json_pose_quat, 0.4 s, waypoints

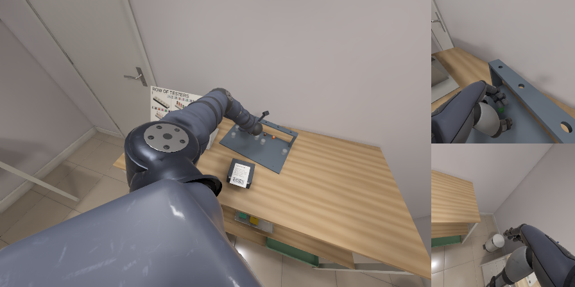R 352 -437 525, 0 0 -100, 100 0 0, 96, tips 15 -12 123, 21 106 124, 4 106 125, -13 107 122, -28 104 102. L 598 577 40, 53 13 -84, 24 -97 0, 25, tips 15 -27 124, 23 -67 125, 7 -67 125, -10 -40 66, -22 -40 59. Base. Head 63 51. Camera 85 67 725, 29 56 -77, 89 -46 0
{"right": {"position": [0.352, -0.437, 0.525], "rotation": [0.000, -0.707, -0.707, 0.000], "gripper": 0.096, "thumb": [0.015, -0.012, 0.123], "index": [0.021, 0.106, 0.124], "middle": [0.004, 0.106, 0.125], "ring": [-0.013, 0.107, 0.122], "little": [-0.028, 0.104, 0.102]}, "left": {"position": [0.598, 0.577, 0.040], "rotation": [0.036, -0.952, -0.114, -0.283], "gripper": 0.025, "thumb": [0.015, -0.027, 0.124], "index": [0.023, -0.067, 0.125], "middle": [0.007, -0.067, 0.125], "ring": [-0.010, -0.040, 0.066], "little": [-0.022, -0.040, 0.059]}, "base": [0.000, 0.000, 0.000], "head": [1.094, 0.886]}

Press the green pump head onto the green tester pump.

{"right": {"position": [0.351, -0.437, 0.525]}, "left": {"position": [0.579, 0.561, 0.040], "rotation": [0.036, -0.952, -0.115, -0.283], "little": [-0.021, -0.040, 0.060]}, "head": [1.092, 0.885]}
